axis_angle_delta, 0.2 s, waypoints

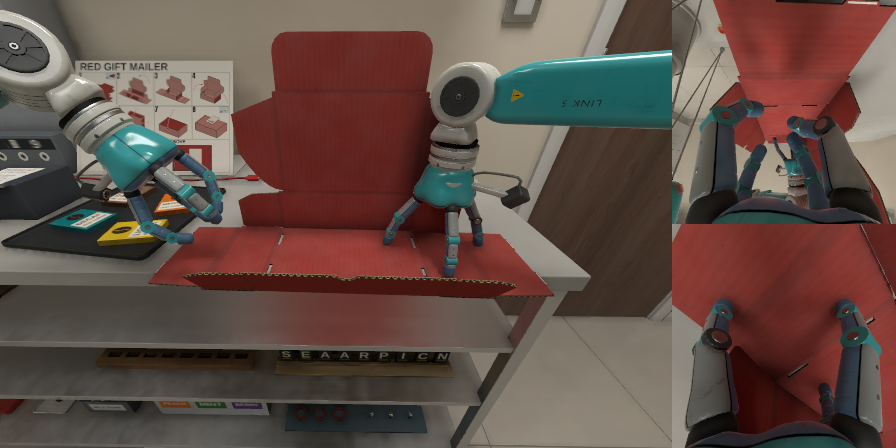R 513 -159 812, 0 -1 -100, 2 100 -1, 126, tips 0 -73 124, 73 0 123, 0 73 122, -73 0 123. L 472 176 882, 4 -59 -80, 72 57 -38, 39, tips 0 14 123, 37 0 123, 0 -39 123, -13 0 123. Base. Head 0 32. Camera 165 0 1056, 85 0 -52, 0 -100 0

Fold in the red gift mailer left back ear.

right position: -0.1 -0.1 -1.3; rotation: 0.32 -0.13 0.94 0.8; gripper: 11.8; thumb: 0.0 0.9 0.3; index: -0.9 0.0 0.3; middle: 0.0 -0.7 0.3; ring: 0.1 0.0 0.0
left position: 4.5 2.6 -1.6; rotation: -0.93 0.35 -0.12 8.6; gripper: 2.8; thumb: 0.0 -0.1 0.0; index: -1.2 0.0 0.0; middle: 0.0 1.2 0.0; ring: 0.1 0.0 0.0
base: 0.0 0.0 0.0
